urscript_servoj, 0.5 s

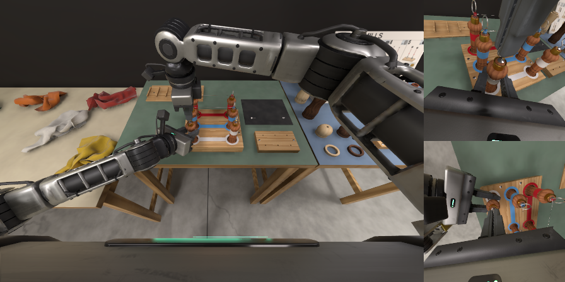R joints 87 0 -87 78 84 -91 -15, 438 73 166, 4 0 -100, 100 5 4, 1. L joints 25 46 -61 125 -2 -47 53, 439 72 89, 76 -44 -47, -50 -87 0, 27. Torso joints 476. Base. Head 0 55. Camera 112 0 488, 58 0 -82, 0 -100 0
servoj([1.5219, 0.0023, -1.5256, 1.3530, 1.4730, -1.5964, -0.2691]) # right
rq_move(252) # right
servoj([0.4313, 0.7960, -1.0661, 2.1833, -0.0364, -0.8201, 0.9320]) # left
rq_move(193) # left
set_torso([0.476])
set_base([0.000, 0.000, 0.0000])
set_head([0.0005, 0.9584])

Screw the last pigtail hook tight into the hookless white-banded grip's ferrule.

servoj([1.4839, -0.0258, -1.4980, 1.3074, 1.4424, -1.6515, 0.9211]) # right
rq_move(254) # right
servoj([0.4217, 0.7924, -1.0677, 2.1724, -0.0515, -0.8085, 0.9354]) # left
rq_move(255) # left
set_torso([0.480])
